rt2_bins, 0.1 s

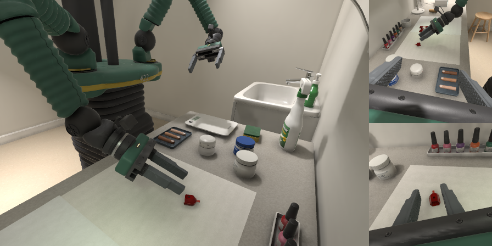R 571 -322 69, 82 29 -50, 34 -94 0, 40. L 433 112 279, 16 -86 -48, -97 -3 -26, 110. Camera 730 -629 379, -41 81 -41, 88 47 4

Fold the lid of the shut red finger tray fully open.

0 128 128 128 128 128 128 161 128 128 128 128 128 128 0
